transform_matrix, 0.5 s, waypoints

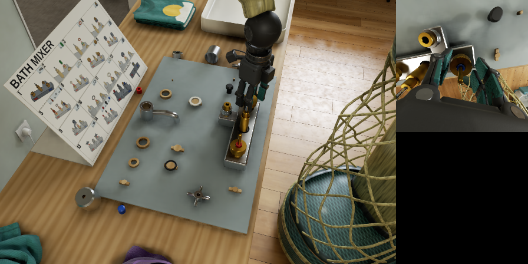R 495 -168 85, 0 0 -100, -86 -51 0, 50. Camera 845 462 797, -18 -60 -78, -96 29 0
matrix: 0.507 -0.862 -0.002 0.495 -0.862 -0.507 -0.003 -0.168 0.001 0.003 -1.000 0.085; gripper: 0.050

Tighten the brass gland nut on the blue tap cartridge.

matrix: 1.000 0.022 0.004 0.496 0.022 -1.000 -0.011 -0.168 0.003 0.011 -1.000 0.086
